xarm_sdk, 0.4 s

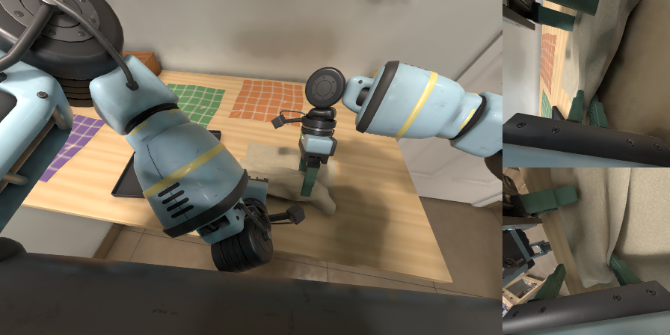R 440 -103 53, -50 4 -87, 86 -7 -50, 79. L 432 8 26, 81 -8 -59, -58 5 -81, 12. Base. Head 5 55. Camera 208 6 429, 57 5 -82, 9 -100 0
right.set_servo_cartesian([440.2, -102.6, 52.7, -149.9, 0.1, 85.2])
right.set_gripper_position(608)
left.set_servo_cartesian([432.0, 7.9, 26.0, -125.9, -0.1, -95.3])
left.set_gripper_position(93)
base.move(0.0, 0.0, 0.0)
head.move(5.0, 55.0)

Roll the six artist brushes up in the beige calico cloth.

right.set_servo_cartesian([433.6, -101.9, 53.3, -166.2, 0.1, 85.1])
right.set_gripper_position(632)
left.set_servo_cartesian([431.9, 7.9, 26.0, -125.9, -0.1, -95.3])
left.set_gripper_position(73)
